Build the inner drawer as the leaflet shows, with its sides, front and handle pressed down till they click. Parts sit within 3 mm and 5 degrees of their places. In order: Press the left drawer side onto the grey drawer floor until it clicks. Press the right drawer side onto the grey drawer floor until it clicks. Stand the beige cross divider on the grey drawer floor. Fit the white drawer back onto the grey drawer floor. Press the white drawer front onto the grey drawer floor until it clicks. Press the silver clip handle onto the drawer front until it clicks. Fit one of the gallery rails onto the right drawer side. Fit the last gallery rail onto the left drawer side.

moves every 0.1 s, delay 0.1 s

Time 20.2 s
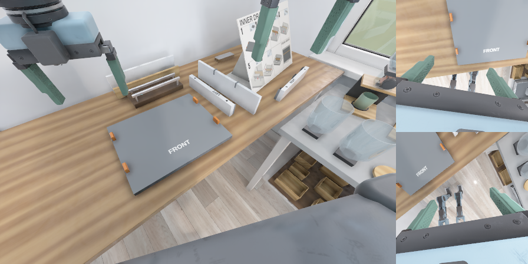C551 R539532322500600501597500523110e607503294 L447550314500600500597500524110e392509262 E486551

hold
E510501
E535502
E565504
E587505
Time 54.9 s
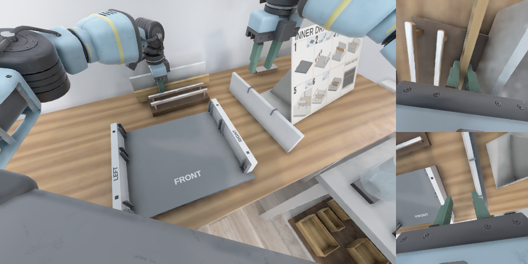C553 R541559352500600501594500534040e575524285 L461602382500600499461501592012e424537316 E513553

hold
L500494500
L500486500
L500475500
L500468500
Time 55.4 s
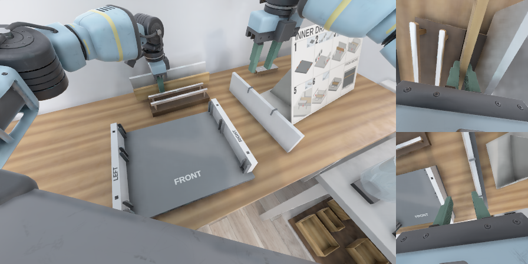C553 R541559352500600500594500534040e575524285 L461599382499600499461501592011e424536315 E513553

L500470500
L500478500
L500489500
hold
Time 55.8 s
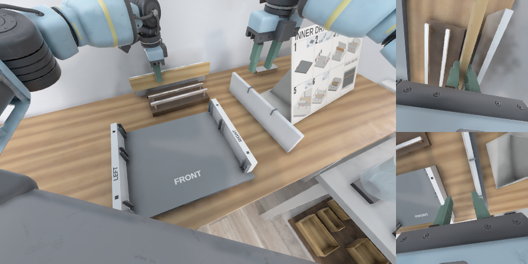C553 R541559352500600501594500534040e575524285 L461588382499600499461501592011e424531315 E513553

hold
L500497494501500499500
L501494486
L503491473500501499500
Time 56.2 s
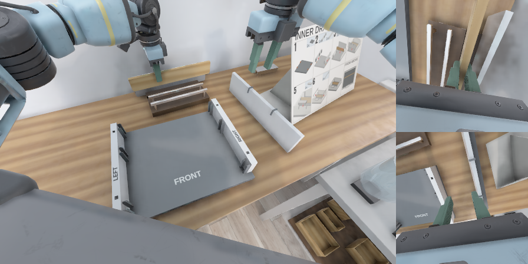C553 R541559352500600500594500534040e575524285 L461587380500600500461500592011e423530314 E513553

L505491462
L505492455500501500500e468486489
L505493452e471486488
L505493450499501500500
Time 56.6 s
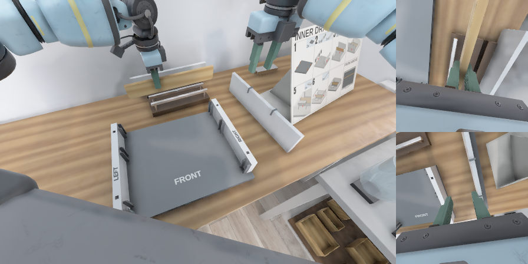C553 R541559352500600501594500534040e575525285 L463584364500600500462500593011e410526311 E513553

L505495450
L506494451499501500500
L506495451
L505496451499501500500e486493491
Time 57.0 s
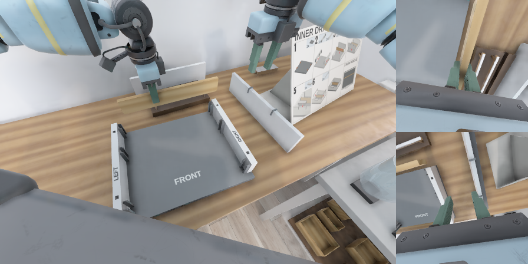C553 R541559352500600500594500534040e575525285 L466581343500600500464500593011e400522306 E513553

L505497451e487492491
L506500453500501500500e492494494
L505503456e495497496
L504506469499501499500
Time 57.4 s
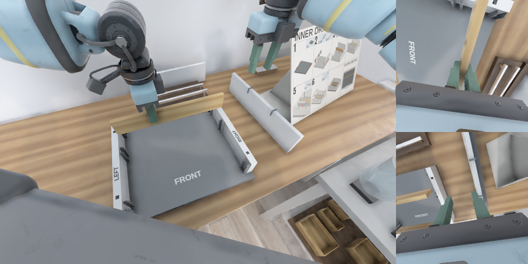C553 R541559352500600501594500534040e576525285 L468581322499600500465500594011e395519303 E513553

L502509483
L500506494
L500503499
hold
